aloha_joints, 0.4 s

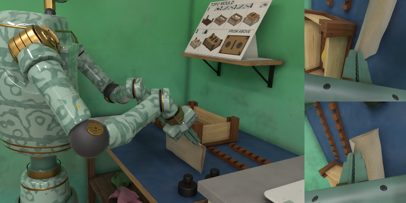R joints 40 38 -47 108 52 -77 -36, 553 -170 942, 64 23 -74, -69 -24 -68, 2. L joints 46 4 -67 100 49 -138 44, 486 18 945, 64 23 -73, -69 -25 -68, 2. Torso joints 372. Base. Camera 281 -1098 1307, 12 96 -23, 99 -12 2
[0.810, 0.071, -1.171, 1.742, 0.851, -2.414, 0.762, 0.02, 0.696, 0.669, -0.818, 1.893, 0.902, -1.347, -0.626, 0.02, 0.372, 0.000, 0.000, 0.000]

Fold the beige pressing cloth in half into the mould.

[0.785, 0.083, -1.272, 1.716, 0.741, -2.334, 0.793, 0.02, 0.591, 0.694, -0.822, 1.903, 0.739, -1.196, -0.643, 0.01, 0.372, 0.000, 0.000, 0.000]
